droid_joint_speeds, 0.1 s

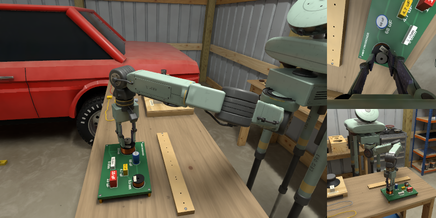R joints -36 114 94 77 66 92 -152, 807 -44 82, 0 0 -100, 93 36 0, 35. Torso joints 591. Base. Camera 789 582 512, -17 -88 -44, -98 17 3

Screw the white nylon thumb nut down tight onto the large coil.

[-0.01, 0.00, -0.01, 0.02, 0.01, 0.00, 0.04, 0.86, 0.000, 0.000, 0.000, 0.00]
